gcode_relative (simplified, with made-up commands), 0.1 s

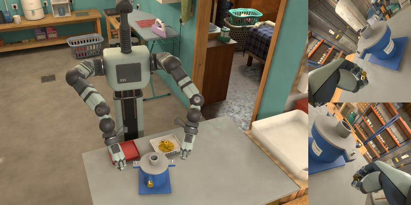R 671 -108 113, 7 2 -100, 96 26 7, 6, tips 13 31 104, 20 48 105, 5 51 105, -8 35 47. L 667 189 114, 6 -4 -100, -87 49 -7, 6, tips 14 -29 104, 20 -48 105, 5 -46 105, -8 -35 48. Base. Camera 1525 -114 1043, -81 15 -57, 19 98 -1

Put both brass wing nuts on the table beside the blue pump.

T1 G91 G1 X0.1 Y0.3 Z-20.1 A0.0 B0.0 C0.0 S0.0
T2 G91 G1 X-0.2 Y1.2 Z-19.8 A0.0 B0.0 C0.0 S0.0
